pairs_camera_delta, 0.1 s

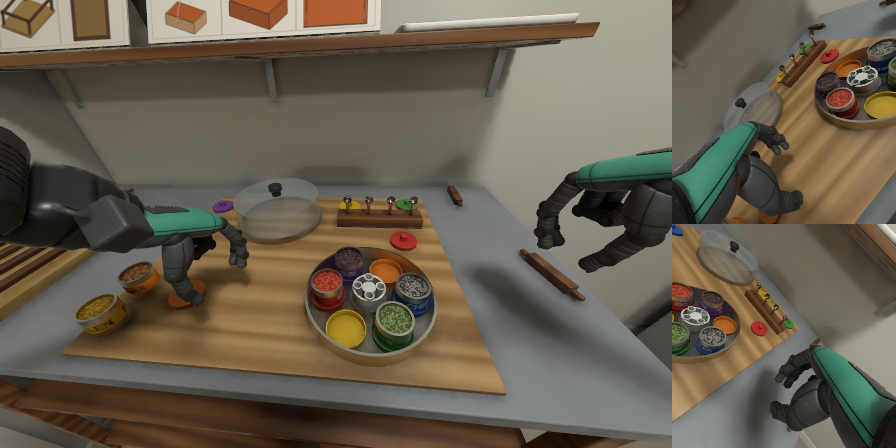R 276 28 262, 4 81 58, -25 -56 79, 25, tips 15 27 124, 24 66 126, 6 67 125, -10 40 66, -21 39 60. L -170 75 323, 4 82 58, -38 54 -75, 59, tips 15 -10 124, 24 -84 125, 6 -84 125, -10 -40 66, -21 -39 60. Base. Camera 330, -4 -82 -58

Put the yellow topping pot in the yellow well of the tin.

R: position x=+0 y=+0 z=+0 rotation rx=+0.0 ry=+0.1 rz=-0.1 grip=+1 thumb thumb_x=+0 thumb_y=+0 thumb_z=+0 index index_x=+0 index_y=+0 index_z=+0 middle middle_x=+0 middle_y=+0 middle_z=+0 ring ring_x=+0 ring_y=+0 ring_z=+1 little little_x=+0 little_y=+0 little_z=-1 | L: position x=-54 y=+4 z=-4 rotation rx=+0.3 ry=+7.7 rz=+5.5 grip=+1 thumb thumb_x=+0 thumb_y=+0 thumb_z=+0 index index_x=+0 index_y=+0 index_z=+0 ring ring_x=+0 ring_y=+0 ring_z=+0 little little_x=+0 little_y=+0 little_z=+0 | base forward=+0 left=+0 turn_left=+0.0
